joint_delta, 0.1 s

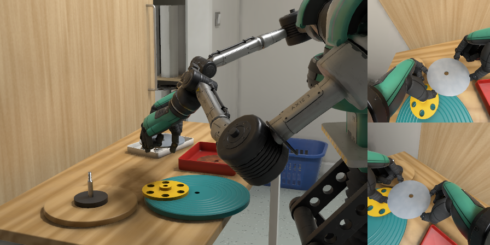R joints 53 83 -70 115 67 -33 46, 461 -280 915, -2 35 -94, 100 0 -2, 31, tips 15 15 125, 15 78 125, 6 43 75, -10 40 66, -21 39 59. L joints 50 5 -70 94 14 -76 83, 460 -171 915, 0 -36 -93, -100 -1 0, 31, tips 15 -16 124, 15 -79 125, 6 -44 75, -10 -40 66, -21 -39 60. Torso joints 307. Base. Camera 297 1045 1292, 8 -97 -25, -100 -8 -1

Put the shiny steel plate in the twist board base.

R501497501502497498504496t504502500i501498500m500500500r500500500l500500499 L500498500500500501501485t505496500i501504500m500500500r500500500l500500500 B502508508
